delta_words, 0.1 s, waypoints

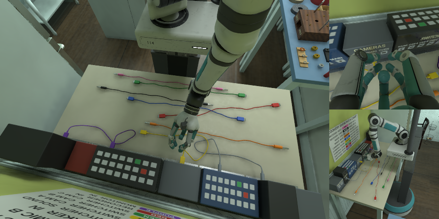R 14 630 119, -34 57 -75, -34 66 67, 24, tips 0 -28 146, 27 -9 147, 7 10 147, 12 -17 93, -12 -4 147. Base. Camera 735, -6 91 41, 100 7 0

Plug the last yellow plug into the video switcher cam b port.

R left 15 up 10 away 12 cw 9 open 1t500500500i500500499m500500499r500500500l501500499 B500500500
